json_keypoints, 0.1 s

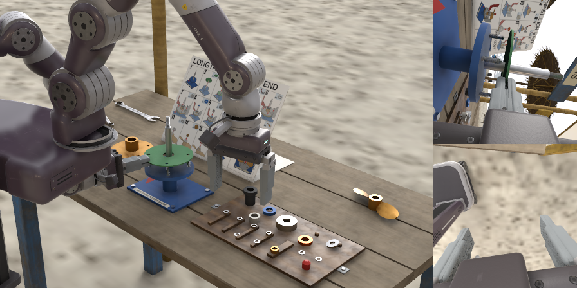R 68 -547 337, 0 0 -100, 0 -100 0, 94. L 450 -45 109, 87 -49 1, -1 1 100, 2. Base. Camera -916 -1068 945, 78 46 -42, 50 -87 0
{"right": {"points": [68.3, -547.7, 457.2, 68.2, -490.4, 337.3, 68.2, -604.4, 337.0]}, "left": {"points": [345.6, 13.7, 107.7, 450.1, -44.9, 120.4, 450.4, -45.0, 98.3]}, "base": [0.0, 0.0, 0.000]}

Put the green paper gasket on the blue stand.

{"right": {"points": [68.3, -547.5, 457.2, 68.2, -490.3, 337.2, 68.2, -604.3, 337.1]}, "left": {"points": [346.8, 11.6, 104.7, 452.1, -45.6, 116.2, 452.4, -45.7, 96.2]}, "base": [0.1, 0.2, 0.000]}
